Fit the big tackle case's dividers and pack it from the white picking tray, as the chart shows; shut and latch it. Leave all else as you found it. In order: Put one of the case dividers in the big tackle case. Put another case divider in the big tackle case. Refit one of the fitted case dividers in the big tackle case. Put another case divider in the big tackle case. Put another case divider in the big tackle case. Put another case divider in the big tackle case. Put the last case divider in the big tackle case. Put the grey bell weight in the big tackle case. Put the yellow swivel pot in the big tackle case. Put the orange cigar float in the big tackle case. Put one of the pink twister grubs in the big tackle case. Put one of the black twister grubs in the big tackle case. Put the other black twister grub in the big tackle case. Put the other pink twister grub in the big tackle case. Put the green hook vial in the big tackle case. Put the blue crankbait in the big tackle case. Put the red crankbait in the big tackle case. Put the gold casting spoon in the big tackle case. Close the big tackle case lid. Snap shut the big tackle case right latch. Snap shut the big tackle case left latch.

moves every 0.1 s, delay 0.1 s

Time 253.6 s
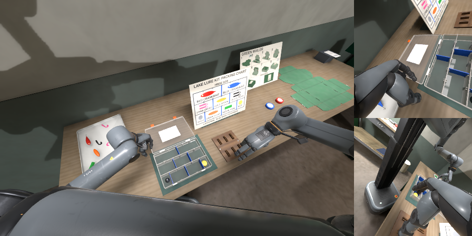C553 R584640307495600495409493460096t517487622i529605624m506607625r487540566e628554250 L460655313508594468478471407019t517479624i526429625m506456575r487460566e398601234 E506554

L447500507497506499500
L447501506499506498500
L447500507501506497500
L446500507502505497500
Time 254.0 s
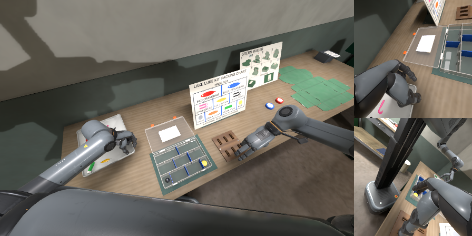C553 R584640307495600495409493460096t517487622i529605624m506607625r487540566e628554250 L437655316508593465468469410019t517479624i526429625m506456575r487460566e388590232 E506554

L447500506503504497500
L447500506504504496500
L447500506505504496500
L447500506507504495500
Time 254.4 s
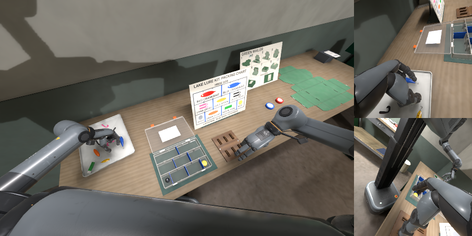C553 R584640307495600495409493460096t517487622i529605624m506607625r487540566e628555250 L414654319511595469461476411019t517479624i526429625m506456575r487460566e383580229 E506554

L446500505507504495500
L447500505507504494500
L449500506508503494500
L454501505508503495500
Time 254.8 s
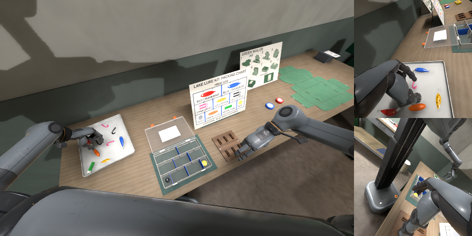C553 R584640307495600495409493460096t517487622i529605624m506607625r487540566e628555250 L391654322518596479455489412019t517479624i526429625m506456575r487460566e382579228 E506554

L459503504506502496500
L469506503503501497500
L479510503
L489512502
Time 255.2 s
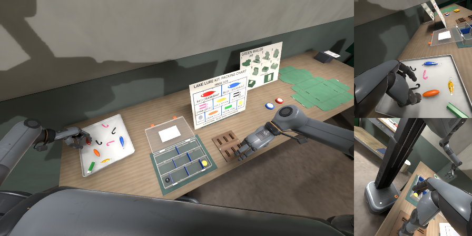C553 R584640307495600495409494460096t517487622i529605624m506607625r487540566e628555250 L375656324523596486452499412019t517479624i526429625m506456575r487460566e383582233 E506554

L497512500
L500510500
L500508499
hold
